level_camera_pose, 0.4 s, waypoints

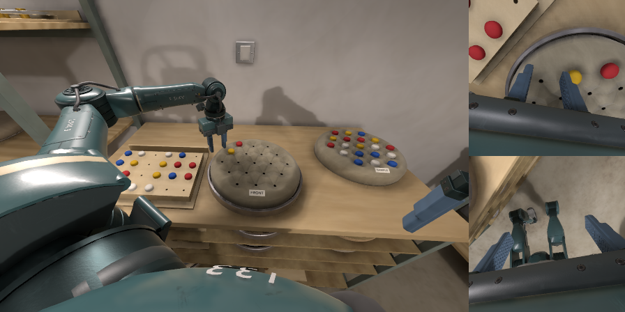R 288 202 68, 0 100 0, 80 0 -59, 110. L -64 358 481, -1 100 0, 86 1 51, 42. Base. Head 36 40. Camera 474, 0 64 77, 100 0 0
R572550267500600500580500441110 L484589370499600500586501551042 B500500500 E500500

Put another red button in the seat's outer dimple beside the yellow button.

R572551267 L462594364499600499586501551042
